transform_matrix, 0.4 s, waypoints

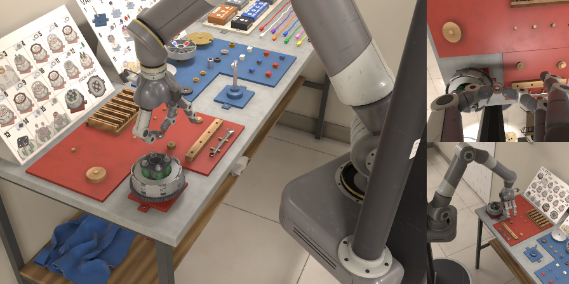R 524 232 117, 2 -3 -100, 37 -93 4, 16, tips 0 -21 158, 30 95 176, 0 18 160, -30 100 175. Base. Camera -366 689 862, 65 -45 -61, -57 -82 1
matrix: 0.929 0.369 0.018 0.524 0.370 -0.929 -0.031 0.232 0.006 0.036 -0.999 0.117; gripper: 0.016; thumb: 0.000 -0.021 0.158; index: 0.030 0.095 0.176; middle: 0.000 0.018 0.160; ring: -0.030 0.100 0.175
base: 0.000 0.000 0.000

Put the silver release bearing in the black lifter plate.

matrix: 0.881 0.473 0.020 0.457 0.474 -0.880 -0.029 0.282 0.003 0.035 -0.999 0.129; gripper: 0.001; thumb: 0.000 -0.015 0.155; index: 0.030 0.094 0.177; middle: 0.000 0.008 0.155; ring: -0.030 0.099 0.175
